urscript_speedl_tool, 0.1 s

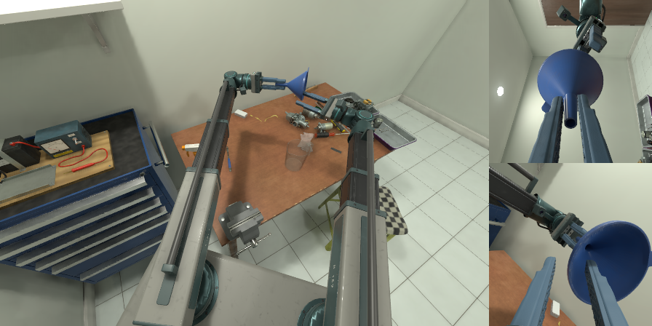R 234 449 700, -81 -3 58, 51 -51 69, 35. L 162 432 776, 93 -11 -34, 7 99 -13, 17. Camera 1608, 0 78 63, 100 0 0

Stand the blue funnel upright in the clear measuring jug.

speedl(in_tool([0.000, 0.000, 0.000, 0.00, 0.00, 0.00]), a=5) # right
rq_move(247) # right
speedl(in_tool([0.000, 0.000, 0.000, 0.00, 0.00, 0.00]), a=5) # left
rq_move(226) # left
